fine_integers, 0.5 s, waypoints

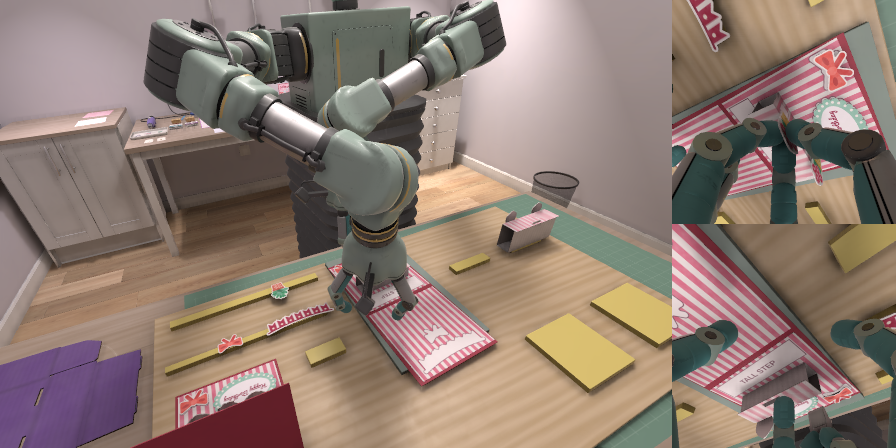R 519 -251 69, -18 11 -98, -93 -34 13, 76, tips 0 -46 147, 40 23 147, -40 23 146. L 421 -220 89, 17 -5 -99, -99 1 -17, 2, tips 0 10 146, 7 -4 146, -8 -4 145. Base. Camera 850 -472 459, -76 37 -53, 47 88 -6
51929,-25149,6931,25362,-17978,-3272,7577,0,-4555,14683,3986,2294,14653,-3992,2309,14644,42111,-22015,8922,-21365,21714,-2285,179,0,1010,14603,668,-412,14552,-751,-446,14535,0,0,0

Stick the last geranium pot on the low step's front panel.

50990,-25105,4113,25296,-18089,-3171,7577,0,-4649,14700,3982,2281,14660,-3982,2308,14651,42941,-21791,5895,-21200,21745,-2387,4,0,750,14491,480,-228,14441,-353,-247,14336,0,4,4
